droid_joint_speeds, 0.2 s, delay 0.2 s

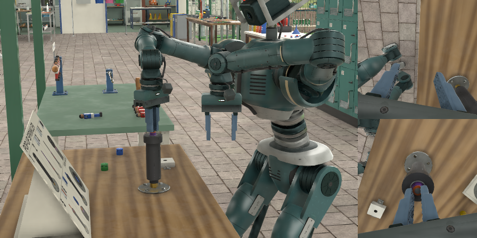R joints 109 13 -105 84 -70 83 137, 470 -12 198, -1 -1 -100, 94 34 -2, 13. L joints 127 52 -119 125 -71 79 -56, 361 201 201, 1 0 -100, 85 -52 1, 60. Torso joints 368. Base. Camera 1275 1575 608, -48 -85 -21, -87 49 -1

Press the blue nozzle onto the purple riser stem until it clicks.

[0.07, 0.65, -0.08, 0.55, -0.10, -0.01, -0.10, 0.58, 0.00, 0.01, 0.00, 0.00, 0.00, 0.00, -0.01, 0.46, 0.000, 0.000, 0.000, 0.00]
